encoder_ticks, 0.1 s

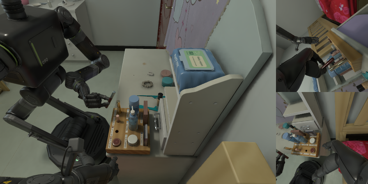R joints 103 77 -105 88 -53 66 -158, 445 -351 164, -41 67 -62, 87 7 -49, 96, tips 15 -12 123, 21 106 124, 4 106 125, -13 107 122, -28 104 102. L joints 33 11 -85 121 -48 -68 -22, 380 -101 132, 99 13 -5, -13 99 3, 2, tips 15 -33 125, 16 -57 126, 7 -43 71, -10 -41 63, -22 -39 56. Torso joints 234. Base. Camera 608 -510 639, -14 69 -71, 98 20 0
3225,2921,849,3054,1450,2798,249,96,15,-12,123,21,106,124,4,106,125,-13,107,122,-28,104,102,2427,2178,1086,3427,1505,1270,1796,2,15,-33,125,16,-57,126,7,-43,71,-10,-41,63,-22,-39,56,234,0,0,2048

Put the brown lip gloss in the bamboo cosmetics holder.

3226,2921,849,3055,1450,2798,249,96,15,-12,123,21,106,124,4,106,125,-13,107,122,-28,104,102,2442,2096,1044,3279,1361,1297,1860,0,15,-36,124,16,-54,124,7,-43,71,-10,-41,63,-21,-39,57,234,0,0,2048
